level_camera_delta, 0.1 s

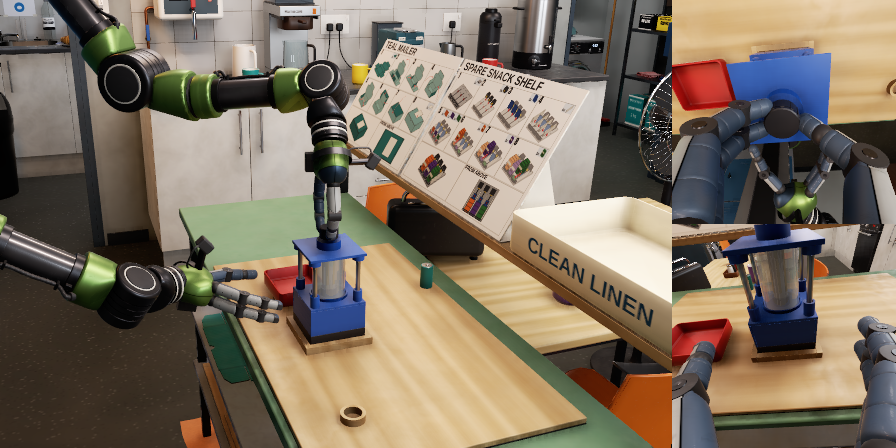R -122 528 1070, 90 27 33, 35 0 -94, 126, tips 0 -75 146, 12 74 147, -12 74 147. L -7 428 1114, -1 100 1, 17 1 -99, 22, tips 0 20 144, 12 -18 145, -12 -20 145. Base. Camera 644, 0 35 94, 100 -1 0

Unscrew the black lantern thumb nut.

R500500500500500500500t500500500i500500500m500500500 L500499500500436499485t500484493i500512496m500513496 B500500500
